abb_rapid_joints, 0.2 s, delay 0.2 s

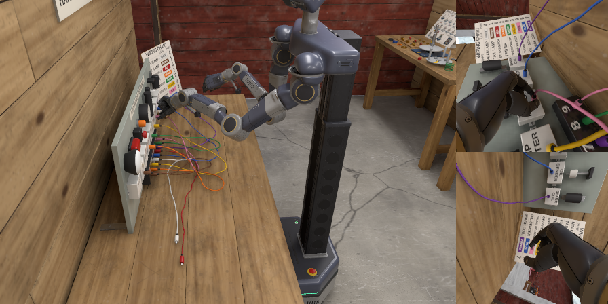R joints 4 7 46 114 24 -67 -94, 422 -489 972, 32 -69 -64, 90 43 0, 13, tips 15 27 125, 15 66 125, 6 44 74, -10 41 66, -21 40 59. L joints -13 57 -49 51 34 -36 -56, 657 -174 973, 76 0 -65, 0 100 0, 0, tips 18 -37 123, 16 -59 125, 7 -45 63, -10 -43 56, -22 -41 51. Torso joints 636. Base. Camera 424 1415 1733, -5 -85 -52, -100 6 0
T_ROB_R: MoveAbsJ [4.4,7.0,45.8,113.8,24.1,-67.0,-94.1], vmax, fine, tool0;
T_ROB_R: g_MoveTo 12.5;
T_ROB_R: Set_thumb [15.0,27.3,124.5];
T_ROB_R: Set_index [15.2,66.1,125.1];
T_ROB_R: Set_middle [6.5,43.6,73.9];
T_ROB_R: Set_ring [-9.9,40.5,66.0];
T_ROB_R: Set_little [-21.1,39.5,59.1];
T_ROB_L: MoveAbsJ [-12.5,56.7,-48.9,50.8,33.8,-35.8,-56.1], vmax, fine, tool0;
T_ROB_L: g_MoveTo 0.0;
T_ROB_L: Set_thumb [18.4,-37.1,123.4];
T_ROB_L: Set_index [16.4,-58.6,124.9];
T_ROB_L: Set_middle [6.8,-45.0,63.0];
T_ROB_L: Set_ring [-9.8,-43.0,56.1];
T_ROB_L: Set_little [-21.7,-41.5,51.1];
Set_torso [635.6];
Set_base [0.0,0.0,0.0];

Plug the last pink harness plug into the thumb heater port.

T_ROB_R: MoveAbsJ [4.5,6.9,45.8,113.8,24.3,-67.1,-94.2], vmax, fine, tool0;
T_ROB_R: g_MoveTo 12.4;
T_ROB_R: Set_thumb [15.1,27.3,123.7];
T_ROB_R: Set_index [14.9,65.5,125.0];
T_ROB_R: Set_middle [6.4,43.5,73.6];
T_ROB_R: Set_ring [-9.9,40.5,65.8];
T_ROB_R: Set_little [-21.6,39.5,58.5];
T_ROB_L: MoveAbsJ [-12.7,56.0,-48.7,52.0,30.7,-36.0,-53.8], vmax, fine, tool0;
T_ROB_L: Set_thumb [18.4,-41.3,122.1];
T_ROB_L: Set_index [16.8,-54.5,123.4];
T_ROB_L: Set_middle [6.8,-45.0,63.5];
T_ROB_L: Set_ring [-9.9,-43.3,56.0];
T_ROB_L: Set_little [-21.1,-40.9,51.2];
Set_base [0.3,0.0,0.1];
